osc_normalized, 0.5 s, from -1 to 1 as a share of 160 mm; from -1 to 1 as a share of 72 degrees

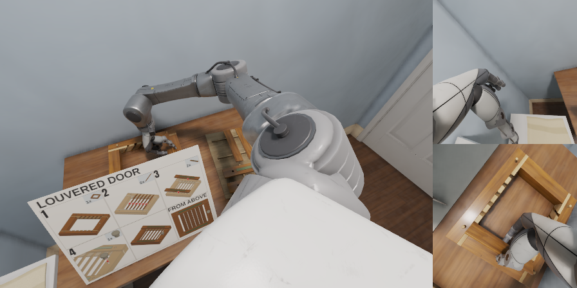R 569 -359 43, -38 -57 -73, 40 61 -68, 17, tips 15 28 134, 16 73 135, 7 49 68, -11 47 60. L 583 305 578, 0 0 -100, -100 0 0, 104, tips 9 10 133, 25 -112 135, 6 -113 135, -11 -113 131. Base. Head -54 50. Camera 102 -62 692, 38 -52 -77, -81 -59 0

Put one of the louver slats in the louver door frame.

[0.030, 0.044, -0.051, 0.000, 0.000, 0.000, 0.98, 0.003, 0.006, -0.002, 0.000, 0.000, 0.000, 0.000, 0.000, 0.000, 0.000, 0.000, 0.000, 0.000, 0.000, 0.000, 0.000, 0.000, 0.000, -1.00, 0.000, 0.000, 0.000, 0.000, 0.000, 0.000, 0.000, 0.000, 0.000, 0.000, 0.000, 0.000, 0.000, 0.000, 0.000, 0.000, 0.000]
